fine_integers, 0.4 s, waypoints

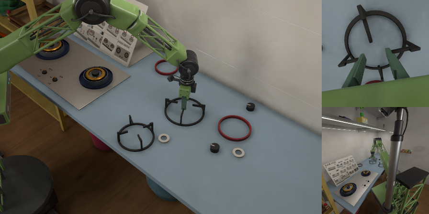R 984 -241 915, 0 0 -100, 49 87 0, 52. Base. Camera 538 -1375 2077, 20 69 -70, 96 -27 0
98406,-24103,91547,-8008,-30367,40,5247,0,0,0

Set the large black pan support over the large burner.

98059,-23799,95794,-7882,-30433,43,5667,-2,-4,-3
